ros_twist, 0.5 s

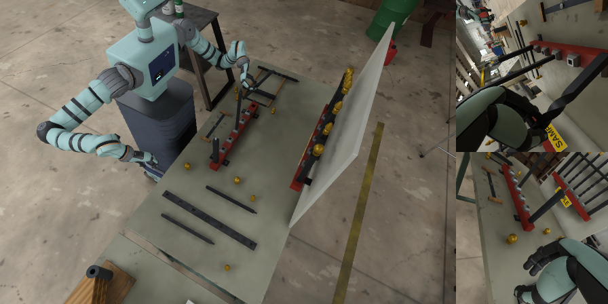R 300 -419 141, 0 -1 -100, 82 58 -1, 24, tips 13 21 105, 20 57 106, 5 58 105. L 509 167 209, 89 2 -46, 1 100 7, 10, tips 14 -26 104, 21 -49 105, 6 -50 105. Base. Camera 798 -710 1015, -23 49 -84, 88 47 4

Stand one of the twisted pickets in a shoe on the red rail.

right_twist: {linear: {x: 0.000, y: -0.001, z: 0.000}, angular: {x: 0.00, y: 0.00, z: 0.00}}
right_gripper: {position: 0.024}
right_thumb: {thumb_x: 0.000, thumb_y: 0.000, thumb_z: 0.000}
right_index: {index_x: 0.000, index_y: 0.000, index_z: 0.000}
right_middle: {middle_x: 0.000, middle_y: 0.000, middle_z: 0.000}
left_twist: {linear: {x: -0.013, y: -0.152, z: 0.011}, angular: {x: 0.04, y: -0.72, z: -0.02}}
left_gripper: {position: 0.000}
left_thumb: {thumb_x: 0.000, thumb_y: 0.000, thumb_z: 0.000}
left_index: {index_x: 0.000, index_y: 0.000, index_z: 0.000}
left_middle: {middle_x: 0.000, middle_y: 0.000, middle_z: 0.000}
cmd_vel: {linear: {x: 0.000, y: 0.000}, angular: {z: 0.000}}
